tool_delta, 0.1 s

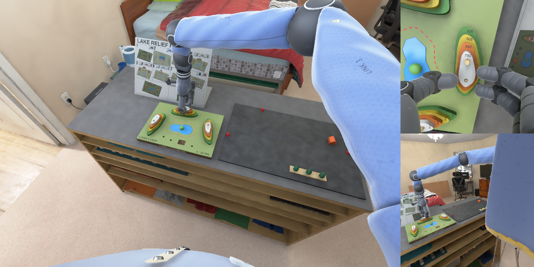R -73 657 693, -1 100 -3, 21 3 98, 25, tips 0 -25 159, 15 23 160, -15 23 160. Base. Camera 724, 0 78 62, 100 0 0

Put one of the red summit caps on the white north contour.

R467510483499500498499t500501500i500500500m500500500
